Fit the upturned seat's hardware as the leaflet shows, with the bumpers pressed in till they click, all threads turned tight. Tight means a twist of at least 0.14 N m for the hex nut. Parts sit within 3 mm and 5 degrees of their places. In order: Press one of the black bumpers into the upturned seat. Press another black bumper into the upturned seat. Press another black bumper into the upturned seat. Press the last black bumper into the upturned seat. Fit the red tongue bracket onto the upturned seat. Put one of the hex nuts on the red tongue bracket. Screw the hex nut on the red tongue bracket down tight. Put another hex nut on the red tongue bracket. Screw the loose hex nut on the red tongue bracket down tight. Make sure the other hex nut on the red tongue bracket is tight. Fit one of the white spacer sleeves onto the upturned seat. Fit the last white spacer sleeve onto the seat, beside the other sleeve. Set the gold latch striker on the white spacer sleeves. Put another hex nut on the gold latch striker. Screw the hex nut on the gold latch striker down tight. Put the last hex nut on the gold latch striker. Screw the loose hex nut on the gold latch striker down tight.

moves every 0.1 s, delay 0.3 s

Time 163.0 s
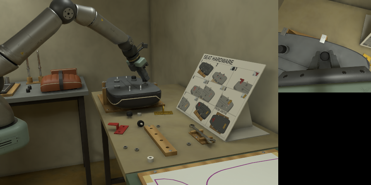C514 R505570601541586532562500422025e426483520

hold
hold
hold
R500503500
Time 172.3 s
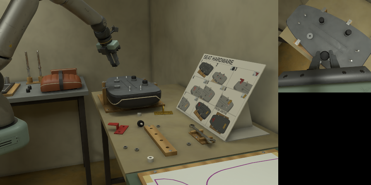C514 R466548600525589539583500444024e409462501

R497531537500501499500e510525533
R499532522
R500524509501501500500
R500514503
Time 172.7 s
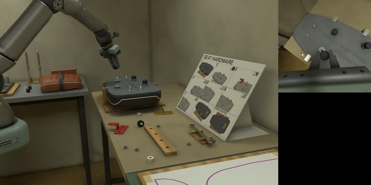C514 R465557624527589538581501442024e415473521

R500506499
R500502500
R500500500
hold
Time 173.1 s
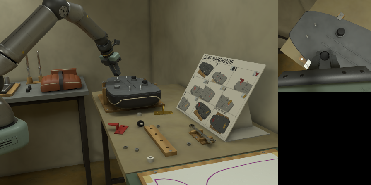C514 R465566628527588538580501440024e417479528

hold
R500502500
R500504500
R500504500
R500504500
R500505500
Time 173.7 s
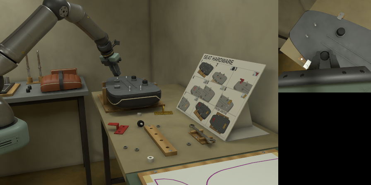C514 R465566628527588538580501440024e417479528

R500505500
R500504499
R500504499
R500505500
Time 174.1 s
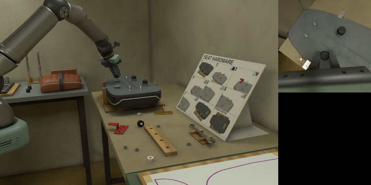C514 R465568628527588538580501440024e418480529

R500505500
R500504500
R500503500
R500502500
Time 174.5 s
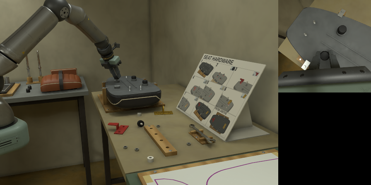C514 R465570628527588538580501440024e418480529

R500501500
hold
hold
R500502500
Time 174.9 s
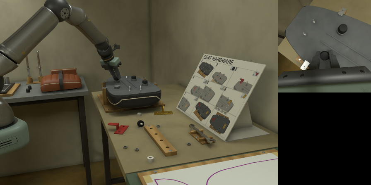C514 R465572628527588538580501440024e418481530

R500505500
R500507500
R500510500
R500512500
R500515500
R500517500
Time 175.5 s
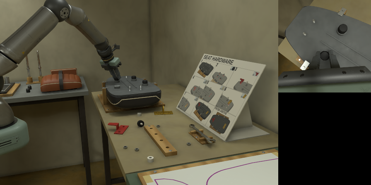C514 R465572628528588539580501440024e418481530

R500519500
hold
R500519500
hold
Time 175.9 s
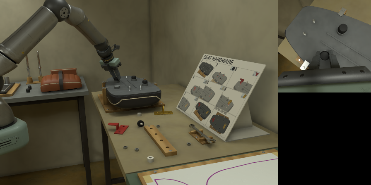C514 R465572627528588539580501440024e418481530

hold
R500513500
R500507500
R500503500
R500501500
R500499500
R500498500
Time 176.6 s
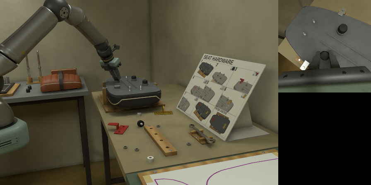C514 R465572627528588539580501440024e418481530

hold
hold
R500499500
R500500500500499500515
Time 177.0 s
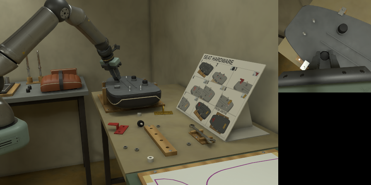C514 R465572627527589538580501440024e418481530

hold
hold
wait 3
R500493496
R501486490498500499500
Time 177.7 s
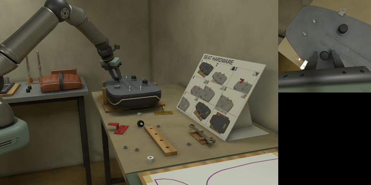C514 R465572628527589538581501441039e418481530

R505483474494497497500
R511486459490494496504
R517490447486491495500e500485474
R518494442482489494507e500487476
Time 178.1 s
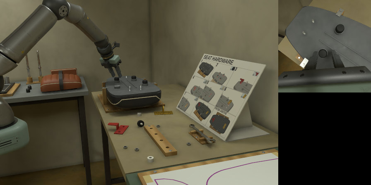C514 R465568624528589536581498442039e417479528

R519497439478487493500e498490481
R520499438476486494500e498493485
R521501439474486496500e501496489
R521503439473486497500
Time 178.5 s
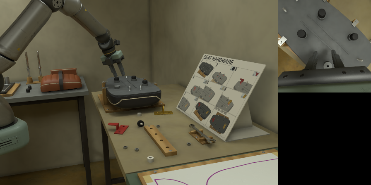C514 R472564600531593519588479457039e416472517

R520505440473486499500
R520507440472486502500
R520509440473486504500
R520511440474488505500
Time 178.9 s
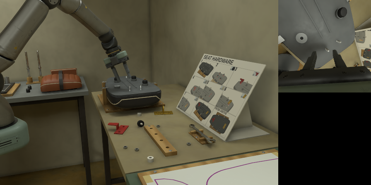C514 R480565572534593489593465489046e415469512

R519515441475489506500e516511496
R519519443476490507500
R518525446479492508500
R515530453483494508500
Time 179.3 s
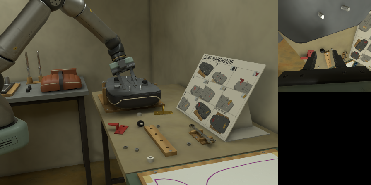C514 R487569545532585459594474521046e419471509

R511533465487496506500
R508532477491498504500
R504524489496499502500
R502515495
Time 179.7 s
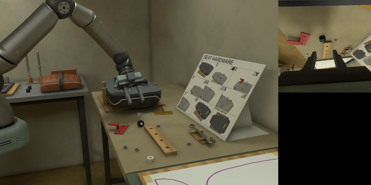C514 R494581522528575439593495536046e427478508

R500507499
hold
hold
hold
